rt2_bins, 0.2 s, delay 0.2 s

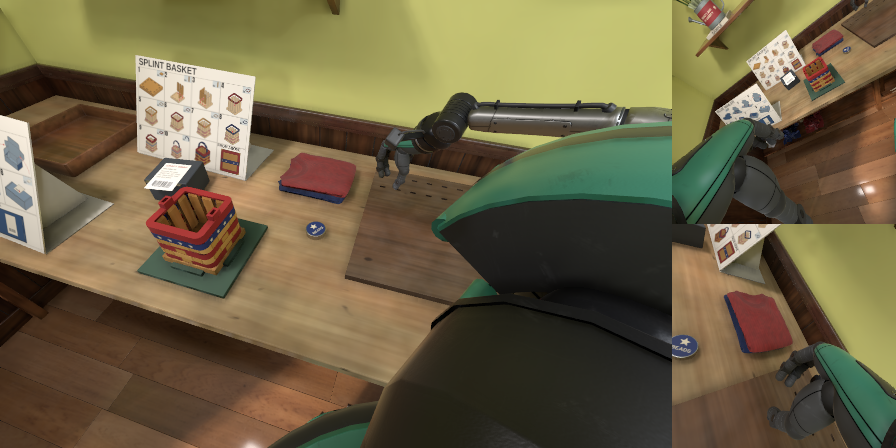R 366 -527 167, 1 -1 -100, 95 -32 1, 34, tips 15 22 124, 24 71 125, 6 71 125, -10 40 66, -21 39 59. L 361 457 487, 0 1 -100, -66 75 1, 96, tips 15 12 123, 21 -106 124, 4 -106 125, -13 -107 122, -28 -104 102. Base. Head -44 45. Camera 84 -57 570, 47 -49 -73, -69 -72 4

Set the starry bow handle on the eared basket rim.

0 109 96 127 127 129 110 165 128 128 128 128 128 128 128 128 128 128 128 128 128 128 128 128 128 128 128 128 128 0 128 128 128 128 128 128 128 128 128 128 128 128 128 128 128 128 128 128 128 128
